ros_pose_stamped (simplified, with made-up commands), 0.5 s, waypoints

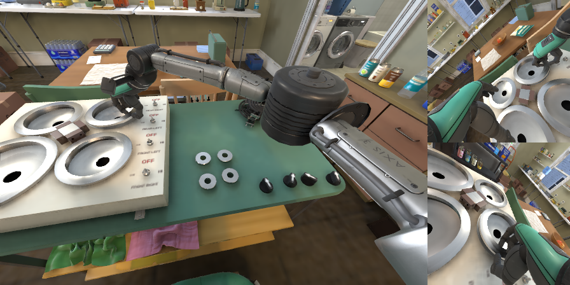R 638 168 874, 3 3 -100, 54 84 4, 7, tips 18 31 106, 18 61 108, 6 45 63, -10 43 56, -22 42 51. L 517 380 1024, 0 0 -100, -100 0 0, 96, tips 15 12 123, 21 -106 124, 4 -106 125, -13 -107 122, -28 -104 102. Base. Head -10 33. Camera 192 -15 1195, 67 -15 -73, -17 -98 4
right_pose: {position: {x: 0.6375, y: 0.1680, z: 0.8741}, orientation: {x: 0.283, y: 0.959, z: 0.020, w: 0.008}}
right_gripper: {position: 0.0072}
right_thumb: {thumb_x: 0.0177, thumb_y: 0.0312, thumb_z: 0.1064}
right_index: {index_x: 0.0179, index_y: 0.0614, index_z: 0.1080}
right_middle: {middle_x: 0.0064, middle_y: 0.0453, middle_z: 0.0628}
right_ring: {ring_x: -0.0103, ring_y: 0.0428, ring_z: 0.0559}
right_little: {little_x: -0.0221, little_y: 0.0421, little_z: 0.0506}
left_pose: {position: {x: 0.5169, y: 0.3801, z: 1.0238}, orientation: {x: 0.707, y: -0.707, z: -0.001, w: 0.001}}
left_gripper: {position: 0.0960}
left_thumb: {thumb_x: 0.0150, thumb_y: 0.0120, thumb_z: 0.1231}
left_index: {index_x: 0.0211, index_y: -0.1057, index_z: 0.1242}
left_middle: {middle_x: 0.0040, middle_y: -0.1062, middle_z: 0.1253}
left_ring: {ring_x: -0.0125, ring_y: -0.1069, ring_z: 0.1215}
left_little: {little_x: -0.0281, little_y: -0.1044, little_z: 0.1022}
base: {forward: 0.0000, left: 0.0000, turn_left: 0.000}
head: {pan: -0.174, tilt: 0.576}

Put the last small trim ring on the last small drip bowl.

right_pose: {position: {x: 0.6372, y: 0.1660, z: 0.8641}, orientation: {x: 0.283, y: 0.959, z: 0.008, w: 0.005}}
right_gripper: {position: 0.0000}
right_thumb: {thumb_x: 0.0178, thumb_y: 0.0380, thumb_z: 0.1041}
right_index: {index_x: 0.0203, index_y: 0.0504, index_z: 0.1004}
right_middle: {middle_x: 0.0065, middle_y: 0.0446, middle_z: 0.0624}
right_ring: {ring_x: -0.0105, ring_y: 0.0431, ring_z: 0.0558}
right_little: {little_x: -0.0217, little_y: 0.0421, little_z: 0.0505}
left_pose: {position: {x: 0.5159, y: 0.3806, z: 1.0234}, orientation: {x: 0.707, y: -0.707, z: 0.000, w: 0.000}}
base: {forward: 0.0000, left: 0.0002, turn_left: 0.000}
head: {pan: -0.167, tilt: 0.563}
